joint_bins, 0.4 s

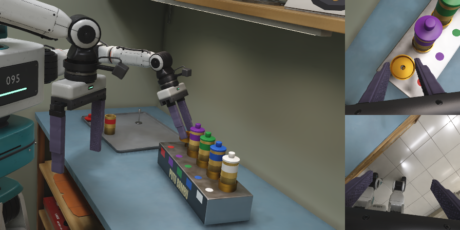R joints 149 19 -135 98 -36 74 -133, 424 -121 260, 0 0 -100, 0 -100 0, 128. L joints 92 98 -88 109 87 -66 9, 449 505 134, 47 -3 -88, -6 -100 0, 53. Torso joints 376. Base. Camera 911 -870 637, -34 89 -29, 92 38 9

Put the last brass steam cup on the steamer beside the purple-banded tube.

128 128 128 128 128 128 128 255 124 128 125 128 126 135 128 85 128 128 128 128
